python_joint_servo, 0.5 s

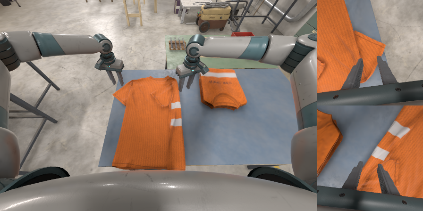R joints 87 34 -99 102 85 -80 46, 598 -152 955, 0 0 -100, -40 92 0, 43. L joints 91 38 -111 87 92 -70 40, 668 261 924, 0 0 -100, 15 99 0, 40. Torso joints 788. Base. Head 0 57. Camera 127 0 1499, 54 0 -84, 0 -100 0
right.servo_j([1.517, 0.588, -1.731, 1.783, 1.481, -1.390, 0.796])
right.gripper.move(0.043)
left.servo_j([1.595, 0.656, -1.940, 1.515, 1.604, -1.215, 0.703])
left.gripper.move(0.040)
torso.move(0.788)
base.move(0.000, 0.000, 0.000)
head.move(0.000, 0.999)

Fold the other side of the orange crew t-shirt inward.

right.servo_j([1.492, 0.459, -1.740, 1.950, 1.427, -1.400, 1.188])
right.gripper.move(0.040)
left.servo_j([1.577, 0.676, -1.943, 1.537, 1.584, -1.201, 0.990])
torso.move(0.789)
